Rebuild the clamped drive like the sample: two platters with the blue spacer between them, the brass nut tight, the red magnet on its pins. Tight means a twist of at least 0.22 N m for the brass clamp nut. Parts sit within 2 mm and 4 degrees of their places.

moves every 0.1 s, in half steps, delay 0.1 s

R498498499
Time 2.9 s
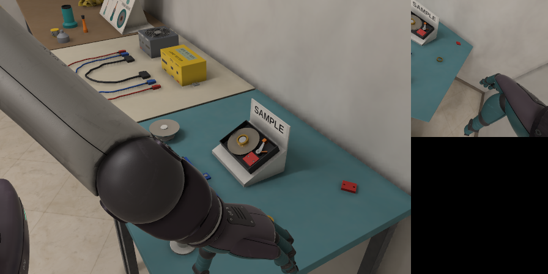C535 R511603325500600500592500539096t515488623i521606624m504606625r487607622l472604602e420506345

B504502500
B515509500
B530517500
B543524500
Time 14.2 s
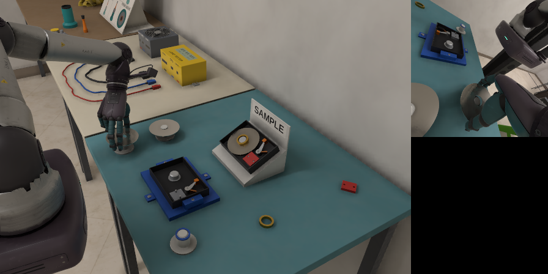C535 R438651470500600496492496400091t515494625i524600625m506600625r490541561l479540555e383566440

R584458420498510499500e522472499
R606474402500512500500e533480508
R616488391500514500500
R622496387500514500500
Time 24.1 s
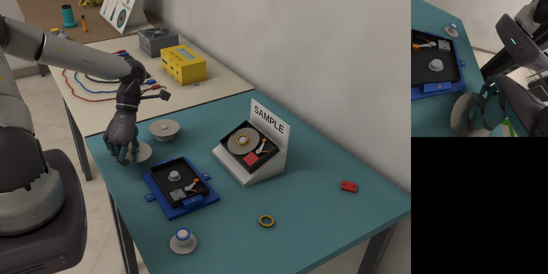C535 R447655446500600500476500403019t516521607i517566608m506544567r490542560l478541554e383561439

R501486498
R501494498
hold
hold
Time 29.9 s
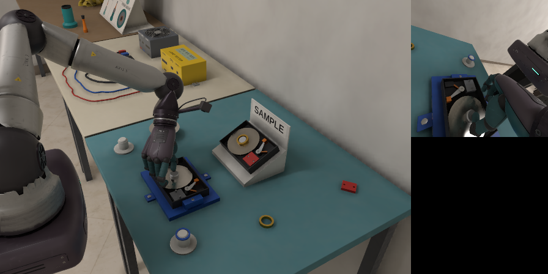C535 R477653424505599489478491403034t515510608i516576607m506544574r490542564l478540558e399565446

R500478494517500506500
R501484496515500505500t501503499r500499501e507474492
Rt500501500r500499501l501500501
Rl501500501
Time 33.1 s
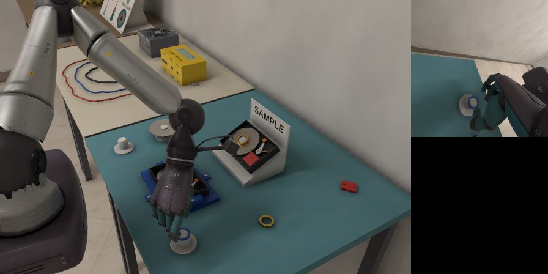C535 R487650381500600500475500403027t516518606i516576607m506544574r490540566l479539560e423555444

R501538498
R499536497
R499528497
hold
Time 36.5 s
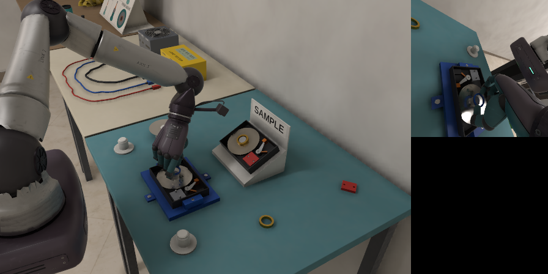C535 R479654432487599503474500404017t517525607i518567608m506545565r490542558l478541553e413560446

Ri500497498
Rm500500502l500500501
hold
hold
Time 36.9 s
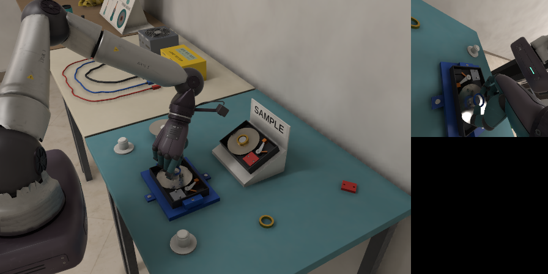C535 R479655432487599503474500404016t517525607i517567608m506544567r490541560l479540554e414560446

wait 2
R499502497501500503500
R496506499502500505500
R496510499
R496510499
R496508499
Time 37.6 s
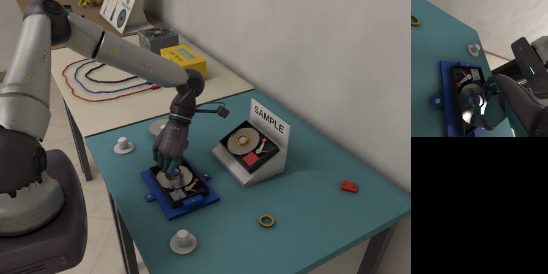C535 R479655432485599504474500404016t517525607i517567608m506544568r490541560l478540554e415560447

R496506499
R496504499
R496504499
R496506499498500493500
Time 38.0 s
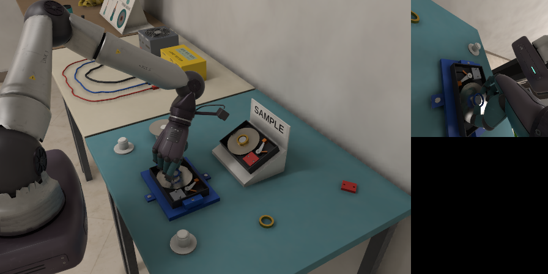C535 R478657433485599504474500404016t517525607i517567607m506544568r490541560l478540554e415561447

R499506497497500486500
R499508497496500482500
R499508497496500482500
R501508498497500486500
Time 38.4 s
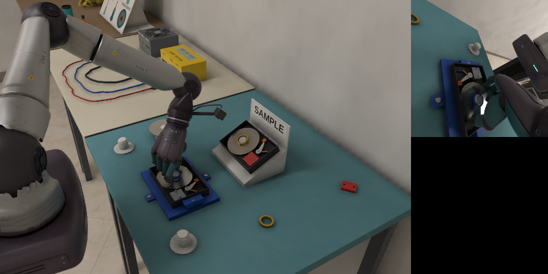C535 R478658433490599503474500404016t517525607i517567607m506544568r490541560l478540554e412562447

R501504498
hold
hold
hold
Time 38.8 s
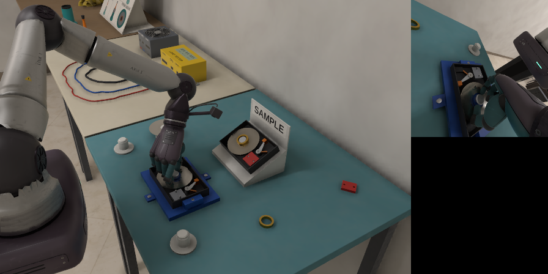C535 R478659433496600501474500404016t517525607i517567607m506544568r490541560l478540554e409563447

Ri500498500
Rt501500500i500499500
Rt500498500i500502500
Rt499495501i499504499
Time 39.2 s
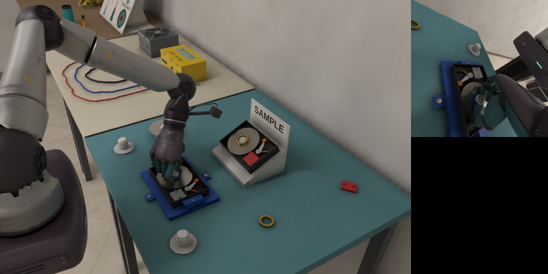C535 R478659433496600501474500404016t518525607i517567608m506544568r490541560l478540554e409563447

Rt499495500i499506500
Rm500500503r500500502l500500502
Rm500500505r500498503
Ri500501500r500498503
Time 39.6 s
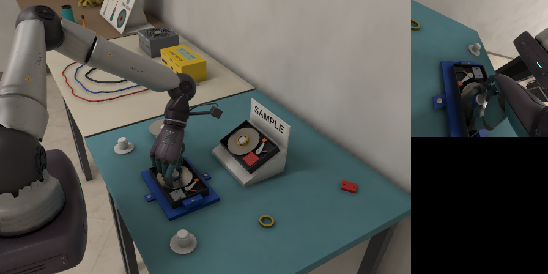C535 R478659433496600501474500404024t517519607i516573608m506544570r490541561l478540555e409563447

R499494497m500500503r500499503l500500502
R499486497e490498498
R499472497501500498500m500500501r500500502
R497458497499500496500m500500501r500500502l501500501
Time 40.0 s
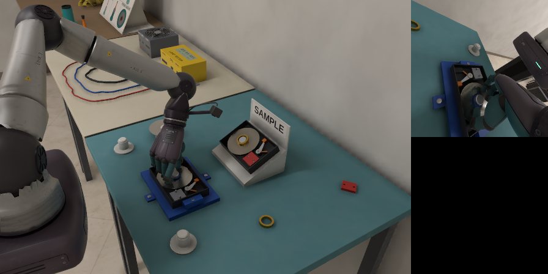C535 R478658433496600501474500404024t517519607i516574608m506544573r490540564l478540558e409563447

R496452499498498493500
R496454499496498492500r500501501
R496466499l500499501
R499480497
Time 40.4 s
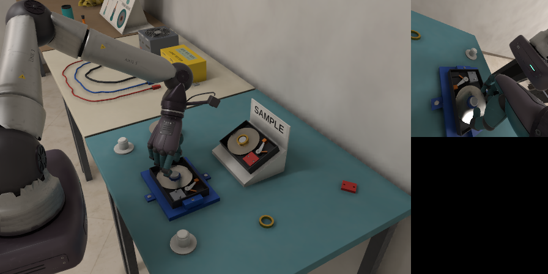C535 R478651433499600501474500403024t517519607i517574608m506544574r490540566l479540558e406560446

hold
hold
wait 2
Rt500499504i500504506m500500504
Rt501491512i501514514m499504522
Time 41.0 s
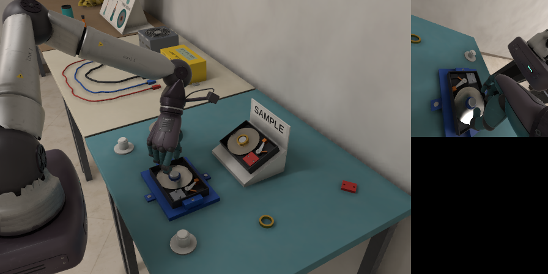C535 R478650432500600500475500403024t517519607i517574608m506544574r490540566l478539559e405559445

Rt502480516i503524516m499527543
Rt498473512i505525510m500552545
Rt499478505i505514504m501555528
Rt499489500i504504500m501535507
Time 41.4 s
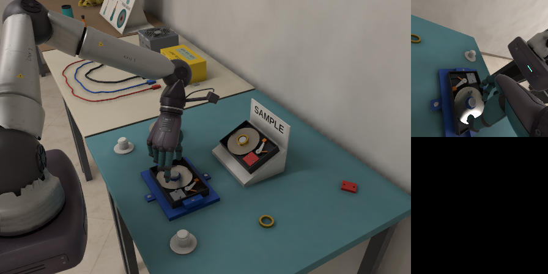C535 R478650433500600500475500403068t518500623i519599625m505567618r490540566l478539559e405559445

Rt499495499i503502499m501517499
Ri502503499
hold
R498494499
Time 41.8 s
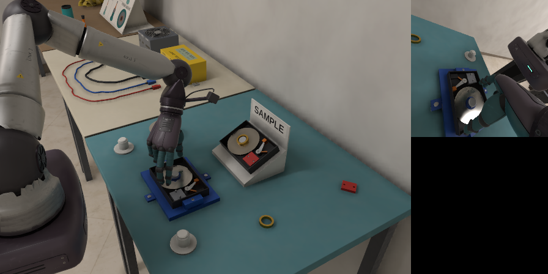C535 R478650433500600500475500403096t515488623i524605624m506605625r490540566l478539559e405559445

R497480501
R495468515501496498500
R488466551498484499500
R480470591498472499500
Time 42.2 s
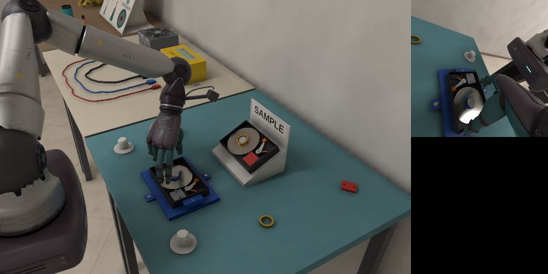C535 R478648433500600500475500403096t515487623i524606624m506606625r490540566l478539559e404558445

R473480622496464501500e470518502
R468488640496458501500e473528505
R466492647497456501500e480532508
R466494652498454499500e490536511
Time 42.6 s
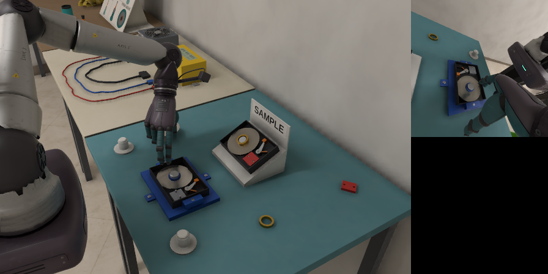C535 R475644449500600498491498400096t515487623i524606624m506606625r490540566l478539559e400559444

R467494650498454499500e500538513
R467496643498456499500e509542516
R471502628498460499500
R475508604498468499500
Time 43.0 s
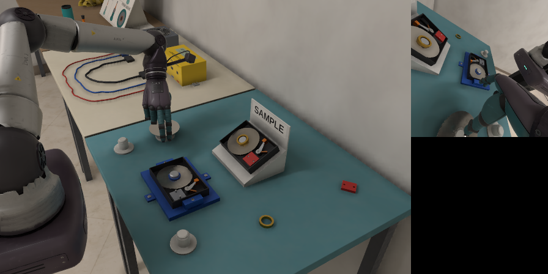C535 R470643473501600496515496401096t515487623i524606624m506606625r490540566l478539559e399565446

R483516570500478500500
R490520539
R496516516
hold
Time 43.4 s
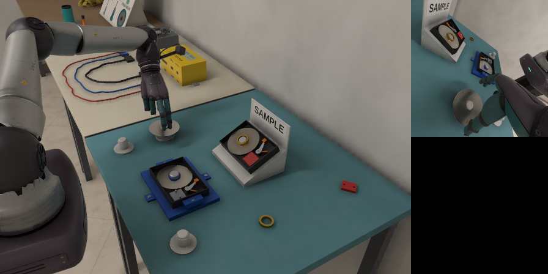C535 R467645486502600495529495405096t515487623i524606624m506606625r490540566l478539559e402571448

hold
hold
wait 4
R499510496
R502522494
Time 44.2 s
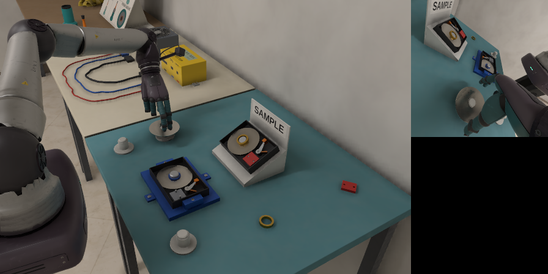C535 R467647487502600496530495405096t515487623i524606624m506606625r490540566l478539559e402571448

R502536494
R502542494
R499538496
R499530497500498500500
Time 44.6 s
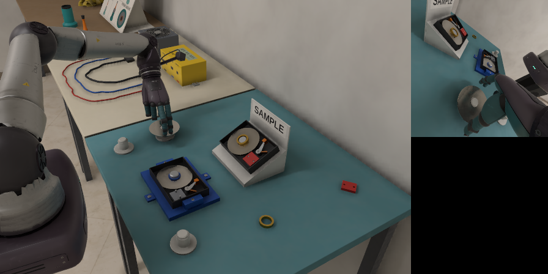C535 R467651487502600496530495405096t515487623i524606624m506606625r490540566l478539559e402574449

R499518497
hold
hold
hold
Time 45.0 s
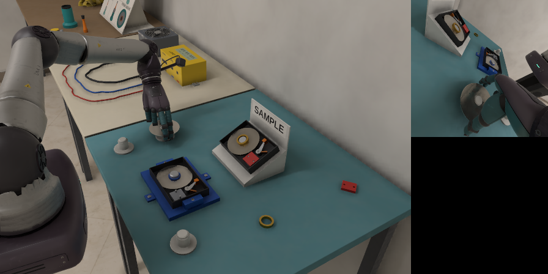C535 R467655487502600496530495405096t515487623i524606624m506606625r490540566l478539559e402576449

hold
Rt500505501i500493501m500494500
hold
Rt500506501i500495501m500494500
Rt500507502i500497501m500498501r500500499
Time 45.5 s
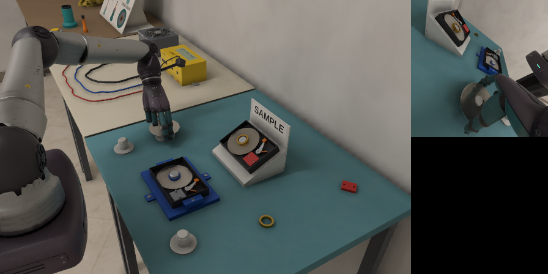C535 R467655487502600496531495405095t515491624i524600625m506601625r490540566l478539559e402576449

Rt500503500i500499500m500499500r500499500
Rt500502500i500499500m500499500r500499500
Rt500502500m500499500
Rt500504501i500497501m500498500r500501498l501500499
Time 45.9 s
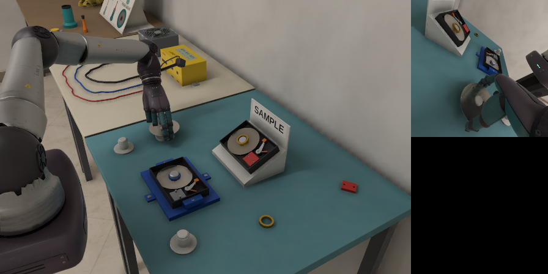C535 R467655487502600496531495405091t515494624i524600625m506600625r490540566l478539559e402576449

Rt500503501i500498501m500499500l501500498
Rt500504501i500497501m500498500r500501498
Rl500500499
Rt500503500
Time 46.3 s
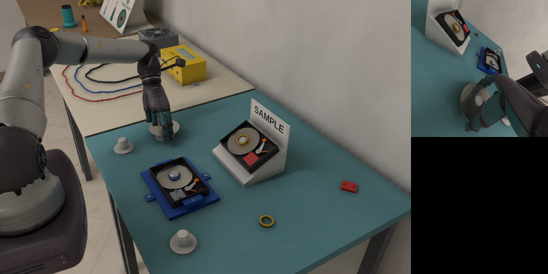C535 R467655487502600496531495405091t515494624i524600625m506600625r490540564l479539558e402576449

R499494497
R499490497
R499486497
R499486497i500498500l500500501
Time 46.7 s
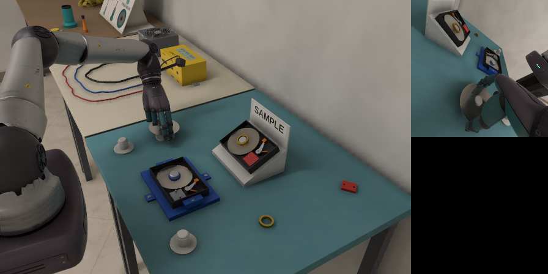C535 R467655487502600496531495405091t515494624i524599626m506599625r490541564l479539557e402575449

R499488497m500499500r500500501
Rt500502501
hold
hold
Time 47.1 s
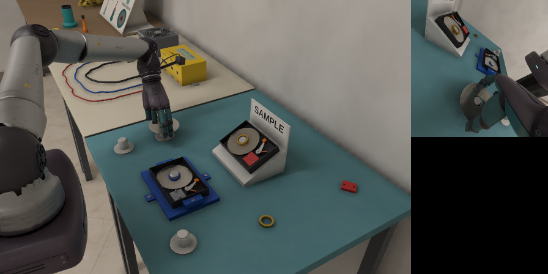C535 R467653487502600496531495405091t515493624i524599625m506599625r490540565l479539558e402575449

hold
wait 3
R499480497
R501464492500502500500
R507448462500512500500e490470492
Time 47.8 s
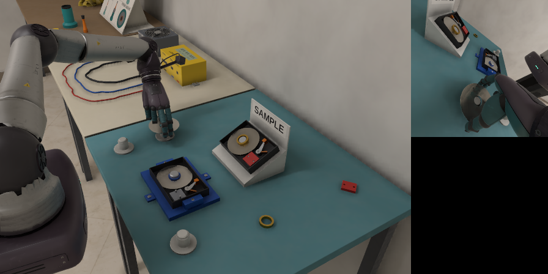C535 R467653487502600496531495405091t515493624i524599625m506599625r490540565l478539558e402574449

R517446425500522500500
R525460386500534500500
R530476358502540501500
R534488342500546500500
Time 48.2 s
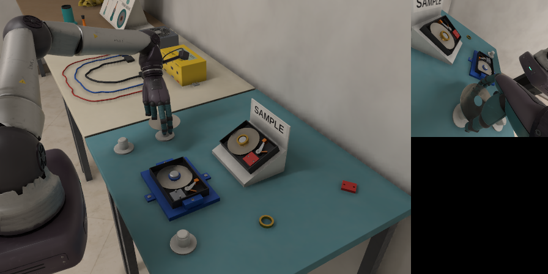C535 R469646478501600496522495403091t515493624i524599625m506599625r490540565l478539558e400568447

R534494336500548500500e502464488
R534496336498548499500e511474493
R533500340500546500500e518480496
R528512357500542500500
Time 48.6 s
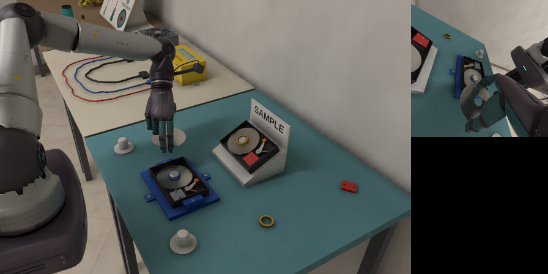C535 R475644454500600496497496400091t515493624i524599625m506599625r490540565l478539558e400561445

R524522381500534500500
R515532418498524499500
R508534454
R504526478
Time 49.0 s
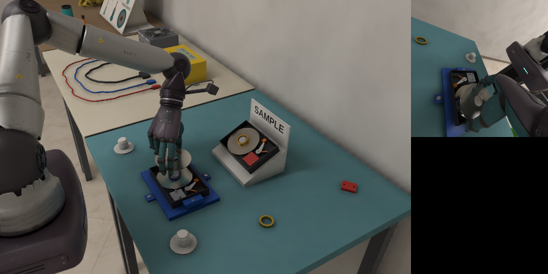C535 R479647435499600496478496403091t515493624i524599625m506599625r490540565l478539558e404560445

hold
R499504496
hold
hold
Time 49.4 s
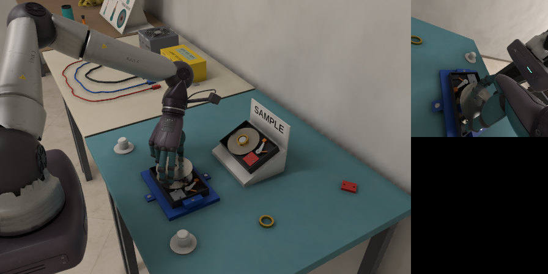C535 R479650432499600495475495403091t515493624i524599625m506599625r490540565l478539558e406562446

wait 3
R498506499503500499500
R496512499503502497500
R496520499
R497522497501500496500
R499522497
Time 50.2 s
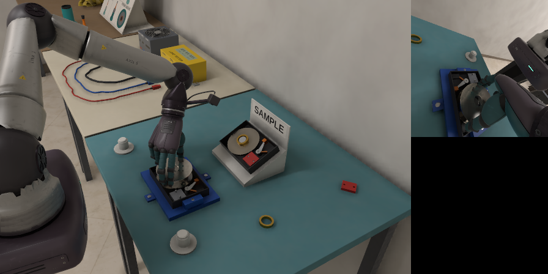C535 R479652432500600496475497403091t515493624i524599625m506599625r490540565l478539558e405562446

R498518499
R496514499
hold
hold
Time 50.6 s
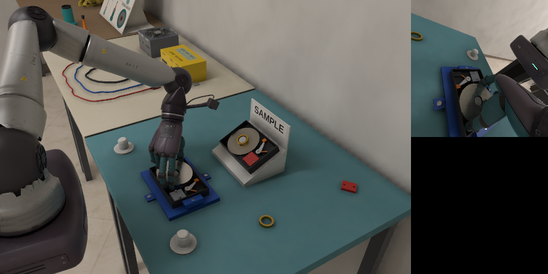C535 R479655432501600496475497403091t515493624i524599625m507598625r490540565l478539558e405564447

hold
hold
Rt500501500i500499500m499501500
R497502497t500499500i500499500m500501500
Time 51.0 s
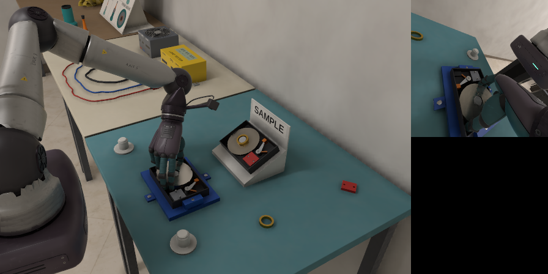C535 R479655433501600496476497403090t515493624i524599625m508597625r490540565l478539558e405564447

Rt500498500i500502500m500502500
R497500497t500496499i500503500m500505500
R499496497t500496499m499506500
R499492497i500503500m499506500
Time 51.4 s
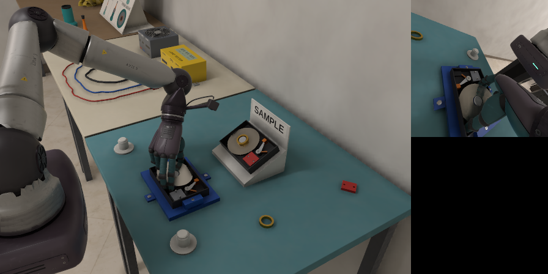C535 R479656432501600496476497403093t516491624i524601625m508597625r490540565l478539558e405564447

R497482497t499495499m499507500
R497470497502502501500m499507500
R497464497506502502500t499495498m499507499
R497464497508502503500
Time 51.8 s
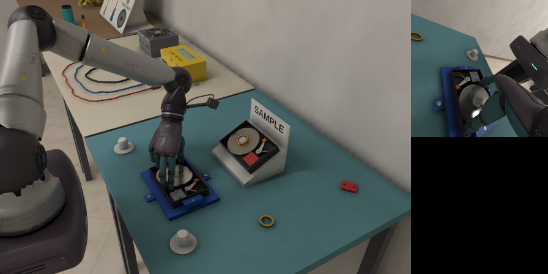C535 R479654432501600496475497403096t516490624i524604625m509600626r490540565l478539558e405563447

R499474497t498494498m498505499
R499484497504500499500t499500500m499501500
Rt500503501m499499500r500500501l500500501
Rt501505502m500498501
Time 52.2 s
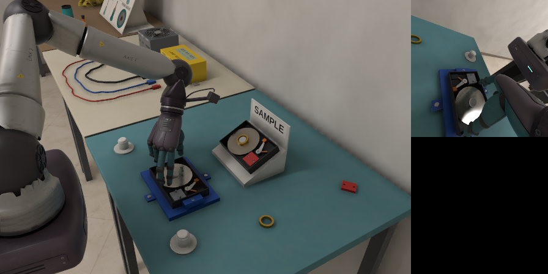C535 R479649432500600500475500403096t515485622i524604625m507607625r490540565l478539558e405559445

Rm500498501
Rt500502501
Ri499500500
Ri498500500m499493500
